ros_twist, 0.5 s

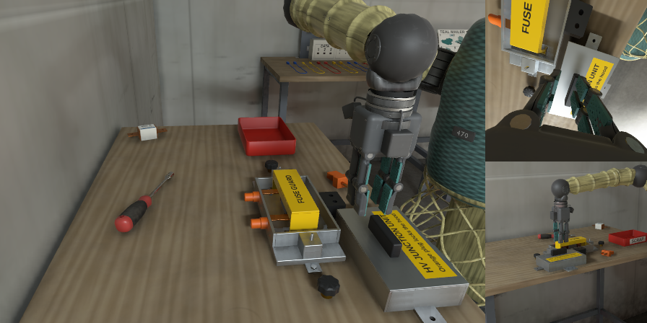R 718 183 114, 0 1 -100, -95 32 0, 30. Base. Camera 1116 522 409, -40 -80 -44, -90 43 2

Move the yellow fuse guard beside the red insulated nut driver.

twist: {linear: {x: 0.077, y: -0.202, z: 0.008}, angular: {x: 0.01, y: -0.01, z: 0.00}}
gripper: {position: 0.080}
cmd_vel: {linear: {x: 0.000, y: 0.000}, angular: {z: 0.000}}
